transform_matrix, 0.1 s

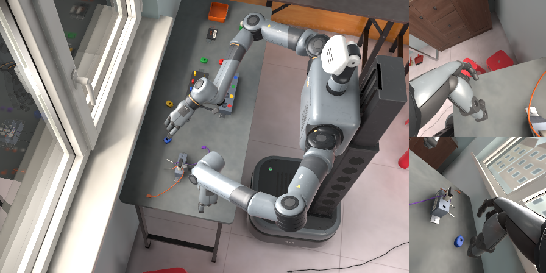R 620 70 97, 38 10 -92, 48 83 29, 33, tips 17 12 110, 27 80 112, 6 44 75, -13 40 67. L 472 320 72, 17 -35 -92, 22 -90 39, 33, tips 17 -13 110, 27 -80 112, 6 -44 75, -13 -40 67. Base. Camera 426 1023 1776, 3 -49 -87, -99 -12 3
right matrix: -0.789 0.482 0.381 0.620 0.554 0.826 0.104 0.070 -0.265 0.294 -0.919 0.097; gripper: 0.033; thumb: 0.017 0.012 0.110; index: 0.027 0.080 0.112; middle: 0.006 0.044 0.075; ring: -0.013 0.040 0.067
left matrix: 0.960 0.220 0.173 0.472 0.269 -0.896 -0.353 0.320 0.078 0.385 -0.920 0.072; gripper: 0.033; thumb: 0.017 -0.013 0.110; index: 0.027 -0.080 0.112; middle: 0.006 -0.044 0.075; ring: -0.013 -0.040 0.067
base: 0.000 0.000 0.000

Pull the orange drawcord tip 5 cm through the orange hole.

right matrix: -0.774 0.503 0.384 0.618 0.577 0.810 0.102 0.058 -0.260 0.301 -0.918 0.101; gripper: 0.034; thumb: 0.017 0.011 0.111; index: 0.027 0.080 0.111; middle: 0.006 0.044 0.074; ring: -0.013 0.040 0.066
left matrix: 0.960 0.220 0.173 0.472 0.269 -0.896 -0.352 0.321 0.078 0.385 -0.920 0.071; thumb: 0.017 -0.012 0.110; index: 0.027 -0.081 0.112
